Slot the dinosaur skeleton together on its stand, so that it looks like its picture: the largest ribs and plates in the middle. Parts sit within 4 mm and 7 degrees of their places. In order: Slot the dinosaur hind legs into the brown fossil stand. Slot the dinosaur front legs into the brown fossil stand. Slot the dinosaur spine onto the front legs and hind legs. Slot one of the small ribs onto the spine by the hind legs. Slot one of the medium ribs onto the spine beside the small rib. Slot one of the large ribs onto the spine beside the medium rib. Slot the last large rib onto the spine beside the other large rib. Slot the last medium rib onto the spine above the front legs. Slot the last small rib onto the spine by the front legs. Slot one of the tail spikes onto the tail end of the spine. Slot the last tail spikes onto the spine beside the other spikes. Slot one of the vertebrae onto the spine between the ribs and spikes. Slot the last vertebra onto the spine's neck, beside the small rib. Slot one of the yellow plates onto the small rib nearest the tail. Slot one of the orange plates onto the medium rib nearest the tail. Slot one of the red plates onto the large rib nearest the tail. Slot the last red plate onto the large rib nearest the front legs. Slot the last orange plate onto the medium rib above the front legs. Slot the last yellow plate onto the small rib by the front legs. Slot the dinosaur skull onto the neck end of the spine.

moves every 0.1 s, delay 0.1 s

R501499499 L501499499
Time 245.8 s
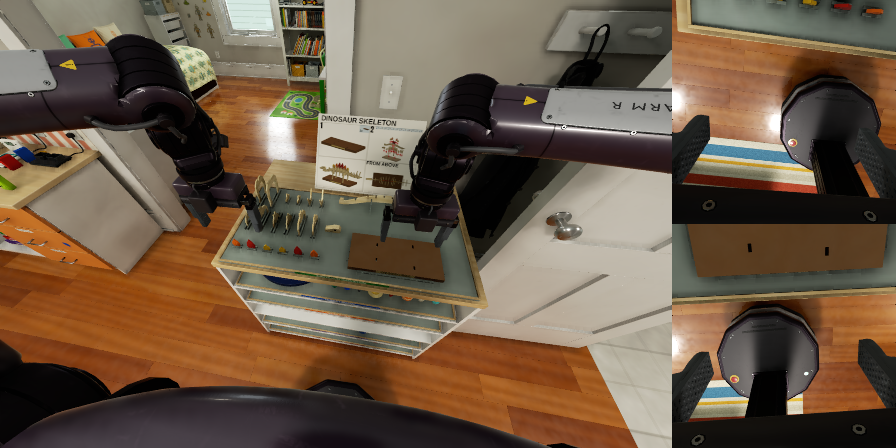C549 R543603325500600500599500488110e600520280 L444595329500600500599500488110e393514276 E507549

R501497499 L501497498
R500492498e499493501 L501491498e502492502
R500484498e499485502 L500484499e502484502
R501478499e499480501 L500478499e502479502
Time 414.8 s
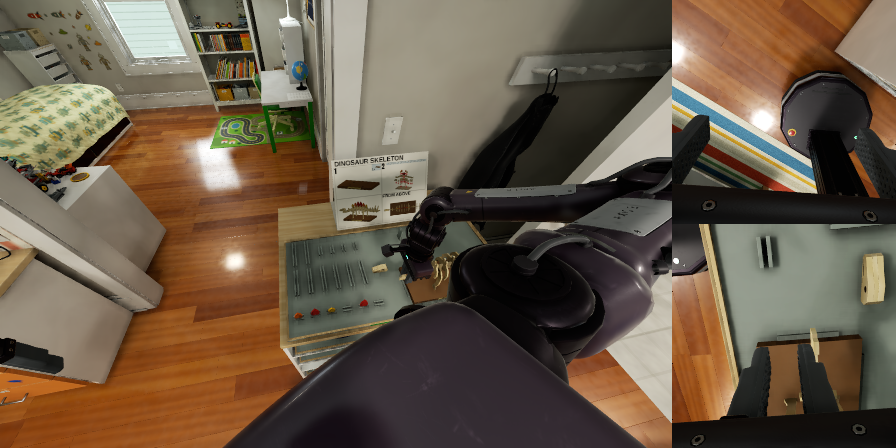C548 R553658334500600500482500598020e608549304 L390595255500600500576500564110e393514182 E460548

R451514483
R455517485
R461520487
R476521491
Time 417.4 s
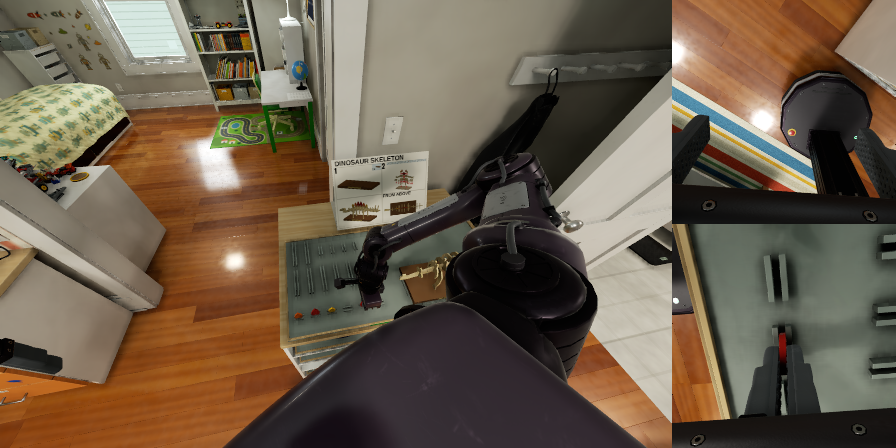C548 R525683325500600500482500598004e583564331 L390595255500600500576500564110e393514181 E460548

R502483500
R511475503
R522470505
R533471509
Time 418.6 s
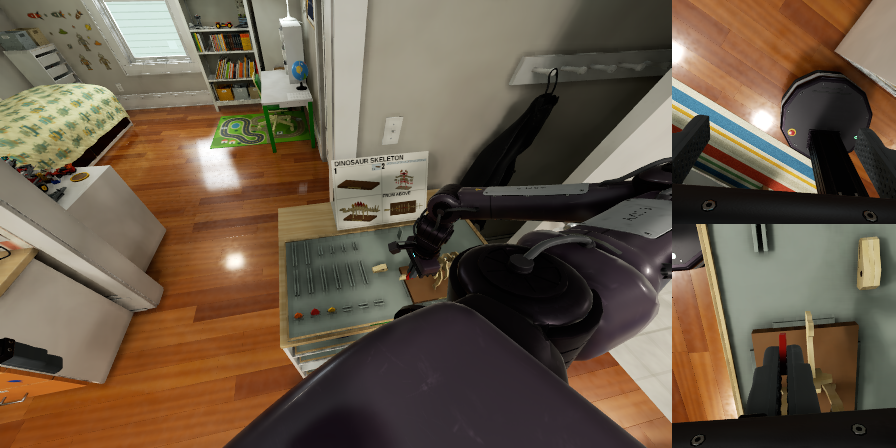C548 R565654338500600501482499598004e613545293 L390595255500600500576500564110e393514182 E460548

R543478513
R543478513
R543478513
R543478513e501496491
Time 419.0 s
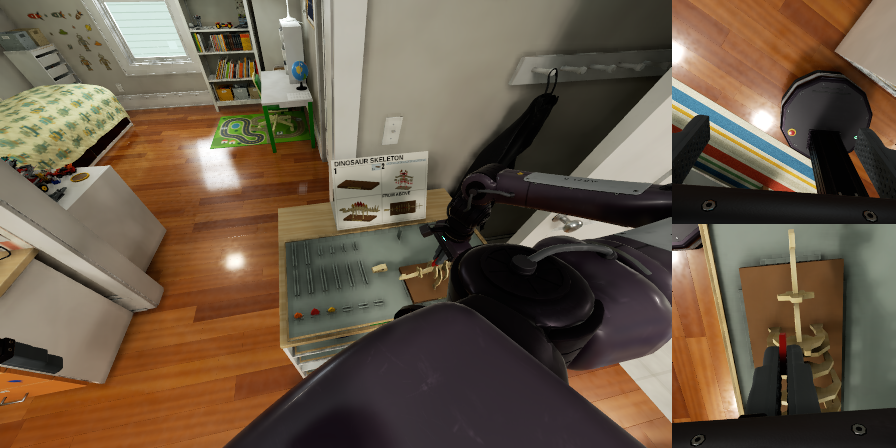C548 R581645344500600500482500598004e614542286 L390595255500600500576500564110e392514182 E460548

R542480512e501497493
R538486511e500497498
R531494508
R519506505
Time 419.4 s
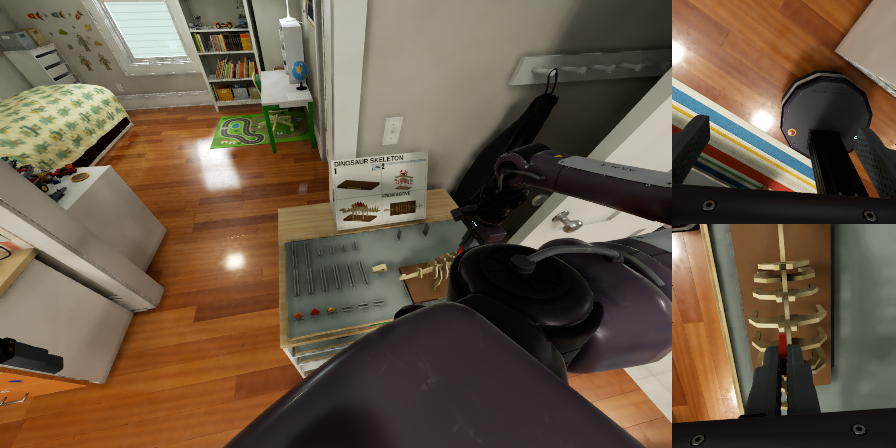C548 R601637350500600500482500598004e614540283 L390595255500600500576500564110e392514182 E460548

R509515502
R503518500
R501516499
R500509498
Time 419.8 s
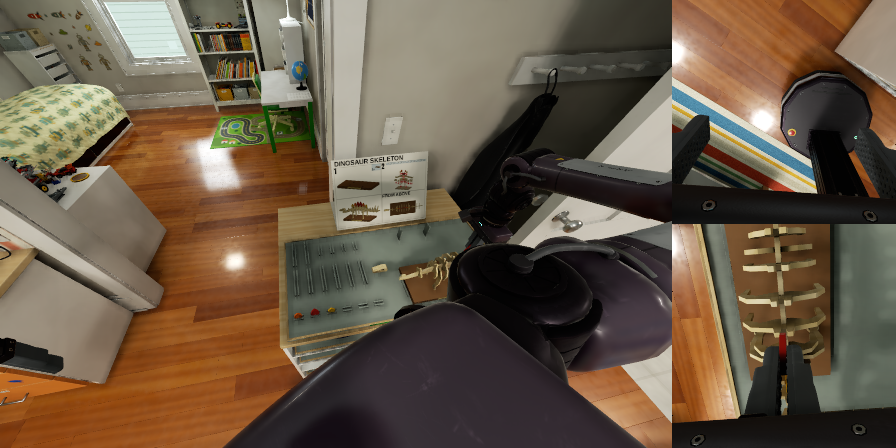C548 R605643351500600500482500598004e614541285 L390595255500600500576500564110e392514182 E460548

hold
hold
hold
R500500500
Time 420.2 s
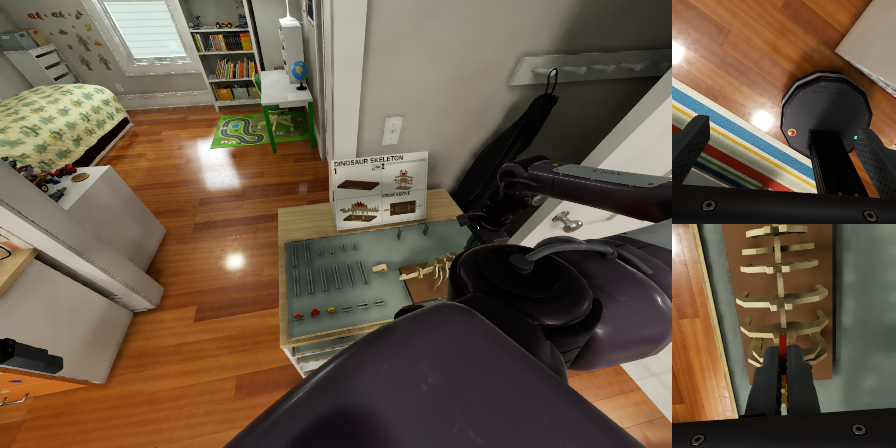C548 R605646351500600500482500598004e614541286 L390595255500600500576500564110e392514182 E460548

R500501500499500500500
R499502499
R499502499
R500503498
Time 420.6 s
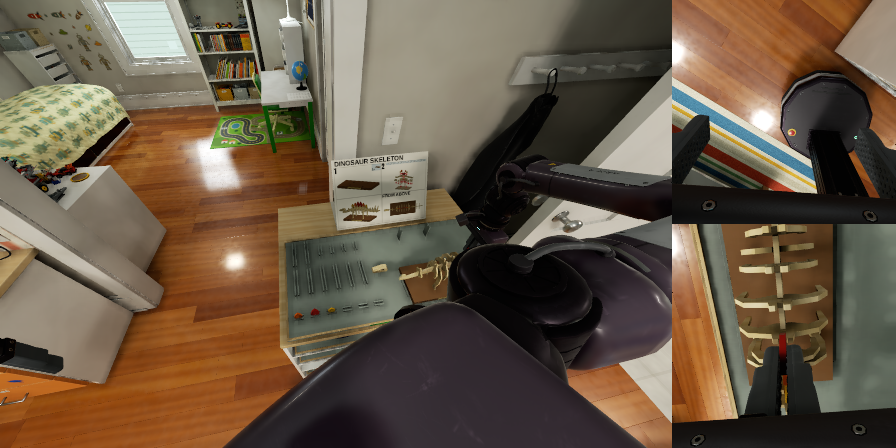C548 R605646352500600499482501598004e614541287 L390595255500600500576500564110e392514182 E460548

R500503498
R500504498
R500506499
R500506499
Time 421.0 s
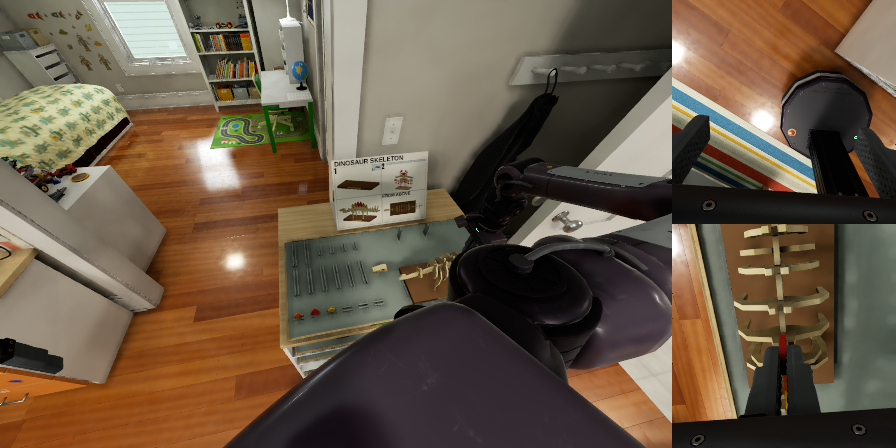C548 R605648351500600499482501598004e614542288 L390595255500600500576500564110e392514182 E460548

R500505499
R500503498
R500502498
hold
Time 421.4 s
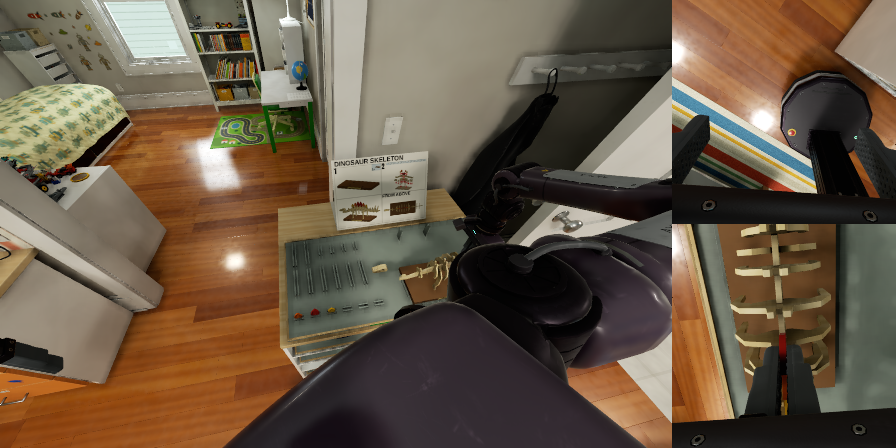C548 R605651351500600499482501598004e613542289 L390595255500600500576500564110e392514182 E460548

hold
hold
R500499499500500500511
hold
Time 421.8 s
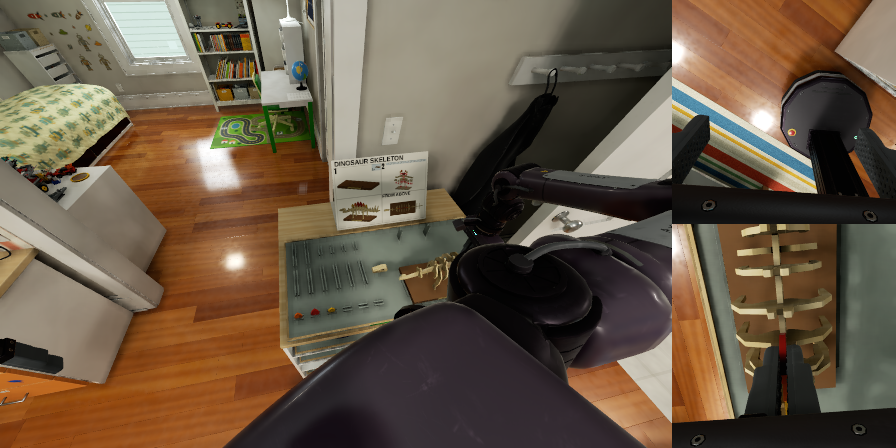C548 R605651352500600499482500598004e613542289 L390595255500600500576500564110e392514182 E460548

hold
hold
hold
hold
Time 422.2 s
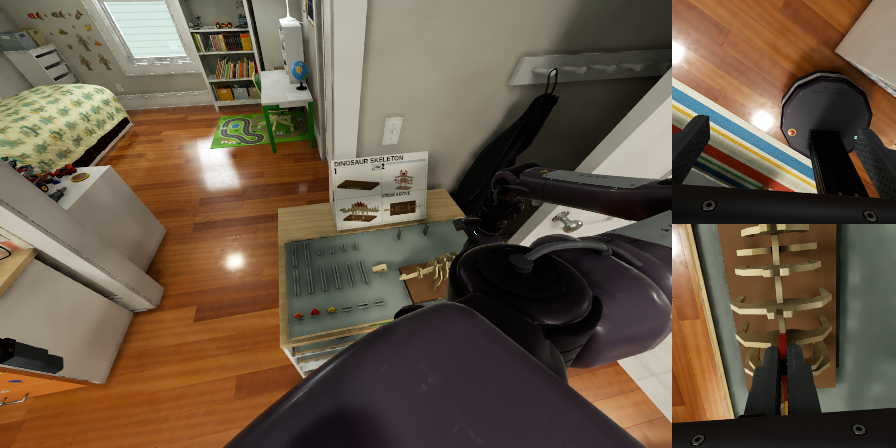C548 R605651352500600499482501598015e613542289 L390595255500600500576500564110e392514182 E460548

R500498498
R500490498
R499481498501500500505e502498491
R498477498e502499491
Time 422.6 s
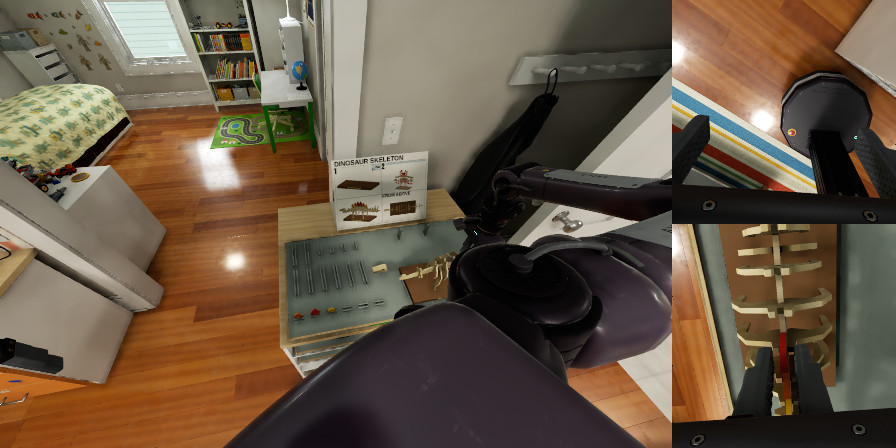C548 R605650351500600499482501598015e613542288 L390595255500600500576500564110e392514182 E460548

R494478497
R482487494
R468497490
R458504488
